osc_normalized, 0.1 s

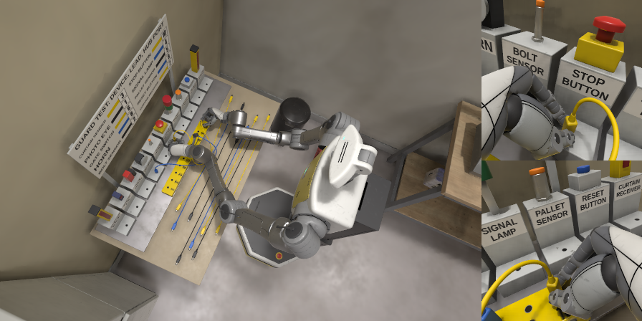R 690 -219 63, 46 53 -71, 77 -64 2, 1, tips 16 38 134, 18 62 136, 7 49 68, -11 46 60. L 780 -56 61, 47 -53 -71, -77 -64 -2, 1, tips 16 -37 134, 18 -62 136, 7 -48 67, -12 -47 60. Base. Camera 341 439 1580, 4 -34 -94, -91 -40 10

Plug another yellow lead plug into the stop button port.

[0.003, -0.002, 0.002, 0.003, -0.005, 0.000, 1.00, 0.002, 0.006, 0.003, 0.000, 0.000, 0.000, 0.000, 0.000, 0.000, 0.000, 0.000, 0.000, 0.003, -0.007, 0.003, -0.004, -0.003, -0.002, 1.00, 0.000, 0.000, 0.000, 0.000, 0.000, 0.000, 0.000, 0.000, 0.000, 0.000, 0.000, 0.000, 0.000, 0.000, 0.000]
